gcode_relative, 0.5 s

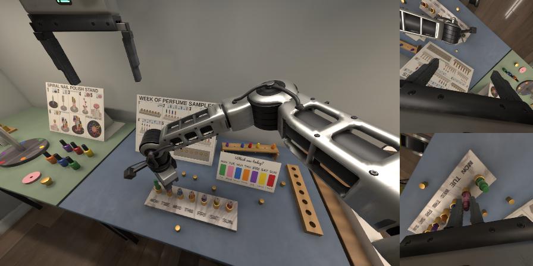R 388 65 95, 0 0 -100, 85 53 0, 15. L 431 130 462, 0 0 -100, 0 100 0, 110. Base. Camera 124 -13 548, 76 -12 -64, -16 -99 0

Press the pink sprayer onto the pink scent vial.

T1 G91 G1 X0.1 Y-0.1 Z-5.4 A0.0 B0.0 C0.0 S31.8
